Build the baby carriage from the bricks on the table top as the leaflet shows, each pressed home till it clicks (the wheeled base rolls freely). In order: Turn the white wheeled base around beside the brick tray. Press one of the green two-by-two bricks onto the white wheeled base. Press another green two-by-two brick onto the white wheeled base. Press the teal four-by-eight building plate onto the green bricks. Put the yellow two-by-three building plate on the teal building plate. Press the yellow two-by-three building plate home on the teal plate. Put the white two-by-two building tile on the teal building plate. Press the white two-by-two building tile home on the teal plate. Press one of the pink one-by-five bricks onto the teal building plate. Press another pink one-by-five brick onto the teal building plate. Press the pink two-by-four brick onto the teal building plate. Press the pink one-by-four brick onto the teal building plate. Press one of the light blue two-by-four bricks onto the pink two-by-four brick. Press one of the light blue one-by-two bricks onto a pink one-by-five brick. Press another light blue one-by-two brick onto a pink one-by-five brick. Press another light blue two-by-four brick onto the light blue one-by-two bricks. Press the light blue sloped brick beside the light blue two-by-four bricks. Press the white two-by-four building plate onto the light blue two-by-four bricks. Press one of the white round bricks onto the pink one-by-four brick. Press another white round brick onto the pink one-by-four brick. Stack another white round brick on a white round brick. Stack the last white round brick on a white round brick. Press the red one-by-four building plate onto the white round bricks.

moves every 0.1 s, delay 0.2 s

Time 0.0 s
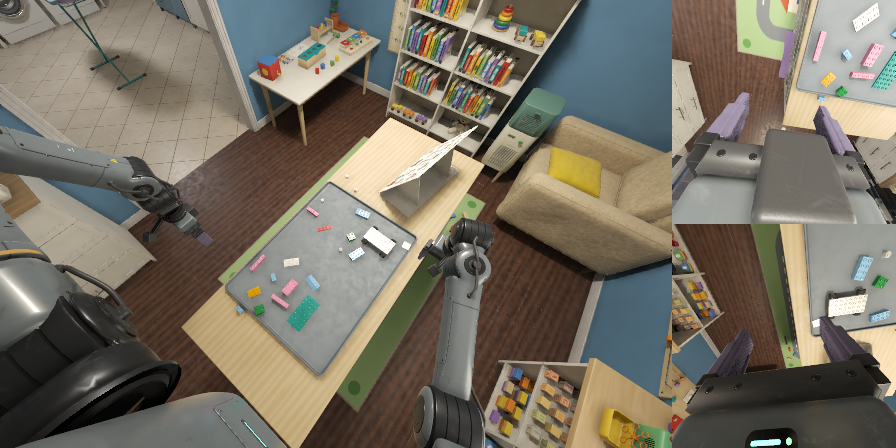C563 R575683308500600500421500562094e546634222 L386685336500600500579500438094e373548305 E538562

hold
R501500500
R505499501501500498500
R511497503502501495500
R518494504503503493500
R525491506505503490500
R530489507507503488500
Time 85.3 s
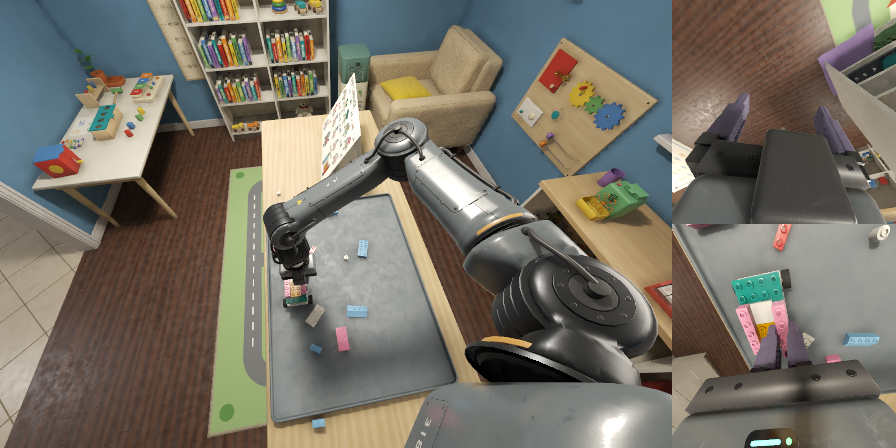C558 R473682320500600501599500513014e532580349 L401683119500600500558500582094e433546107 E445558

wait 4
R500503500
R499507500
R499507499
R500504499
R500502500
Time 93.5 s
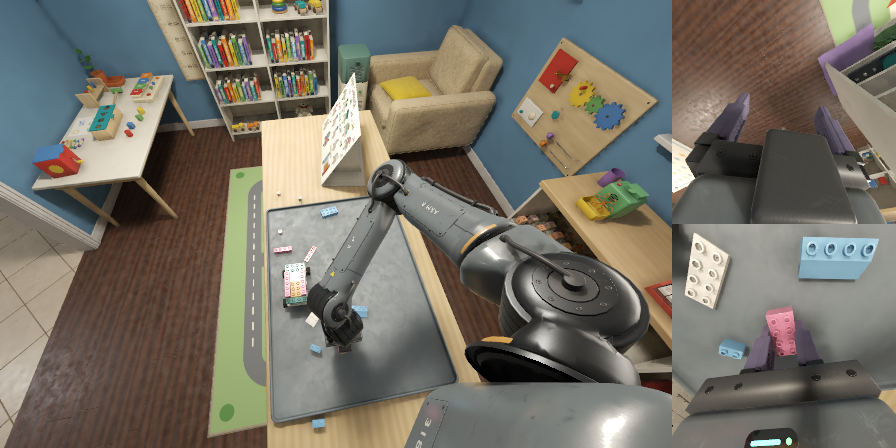C558 R503700282500600500598500518030e531598343 L401683119500600500558500582094e433546107 E445558

R475463535500472499500
R471458539500467499500
R469461541500465500500e504460510
R469467542500464500500
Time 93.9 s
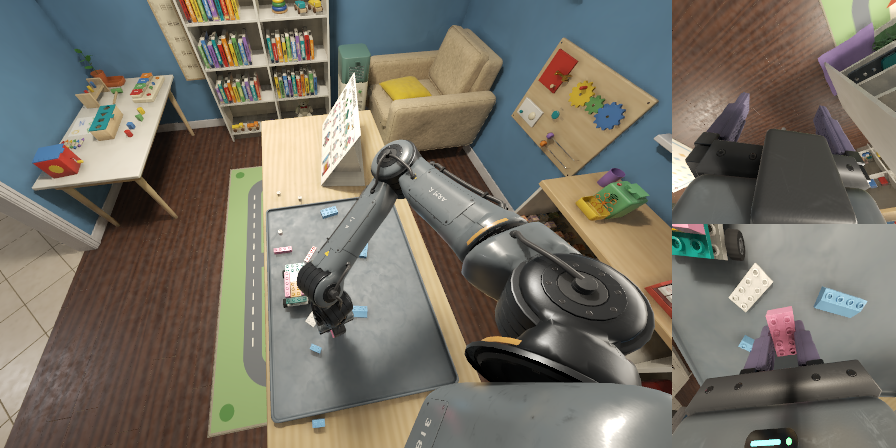C558 R494687294500600500586500551030e533584349 L401683119500600500558500582094e433546107 E445558

R469478542500464500500
R469489542500464500500
R469497542500464500500
R470501541500465500500
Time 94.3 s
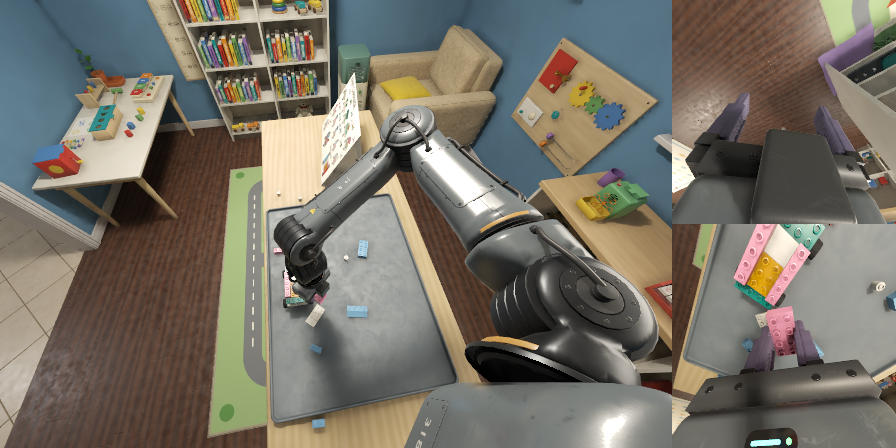C558 R480675313500600500547500588030e533573351 L401683119500600500558500582094e433546107 E445558

R474507536501469500500e485494495
R478511529501474501500e486497495
R486511518500483501500
R494507509500492500500
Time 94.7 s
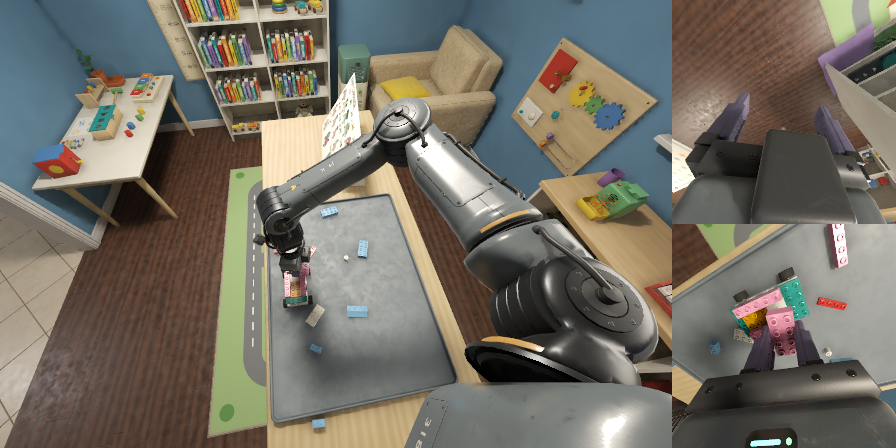C558 R468676330500600500499500600030e527570349 L401683119500600500558500582094e433546108 E445558

R498504503
hold
hold
hold
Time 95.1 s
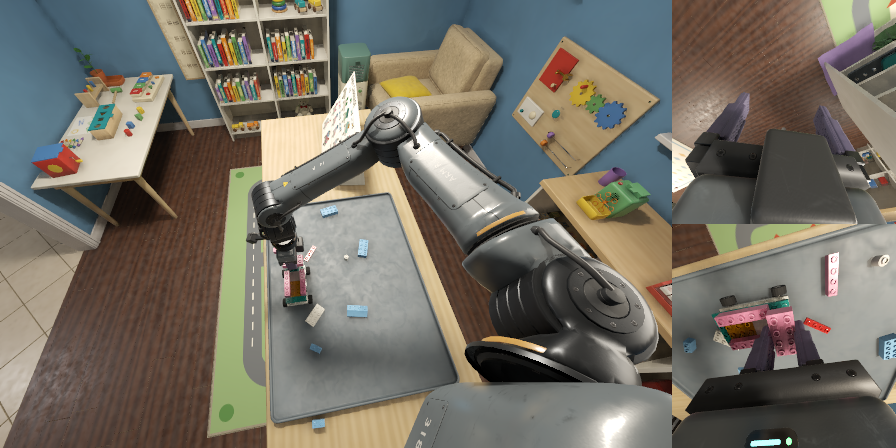C558 R465678333500600500487500599030e526570348 L401682119500600500558500582094e433544108 E445558

hold
hold
R500500500500499500500
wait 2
R500504500500500501500
R500508500499500502500
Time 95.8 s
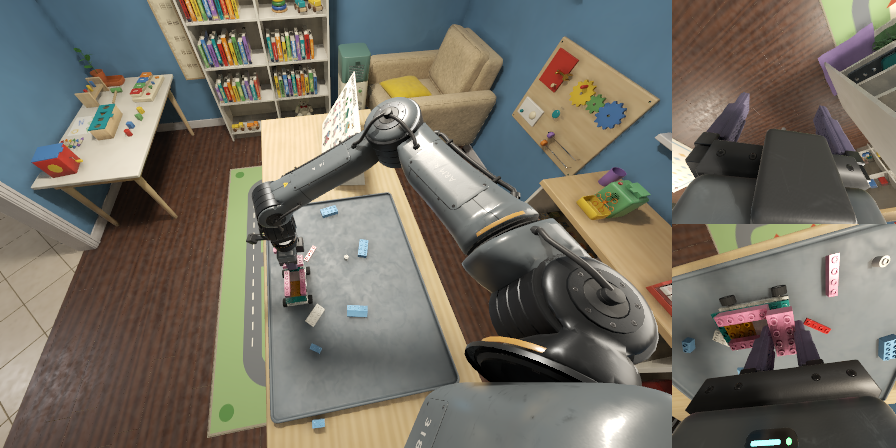C558 R465678333500600500486500599030e526570348 L401682119500600500558500582094e433544108 E445558

R501511499
R501511499
R500509499
R500507499500500501500
